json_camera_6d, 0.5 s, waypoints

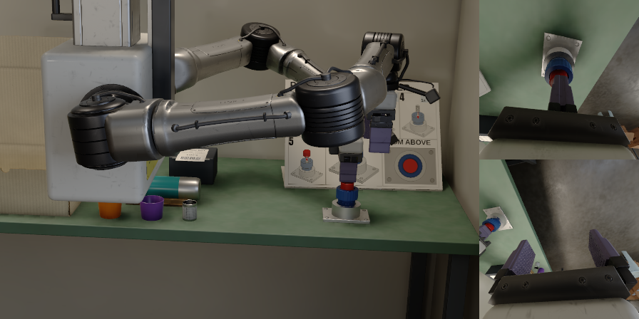R 268 -39 1564, -2 96 28, -5 28 -96, 94. L 257 41 1894, -2 96 28, -5 28 -96, 0. Camera 675, 2 -96 -28
{"right": {"position": [0.268, -0.039, 1.564], "rotation": [0.998, 0.036, -0.046, -0.055, 0.283, -0.958], "gripper": 0.094}, "left": {"position": [0.257, 0.041, 1.894], "rotation": [0.998, 0.035, -0.046, -0.054, 0.282, -0.958], "gripper": 0.000}}

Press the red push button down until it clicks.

{"right": {"position": [0.268, -0.039, 1.564], "rotation": [0.998, 0.036, -0.046, -0.055, 0.283, -0.958], "gripper": 0.094}, "left": {"position": [0.257, 0.043, 1.894], "rotation": [0.998, 0.035, -0.046, -0.054, 0.281, -0.958], "gripper": 0.000}}
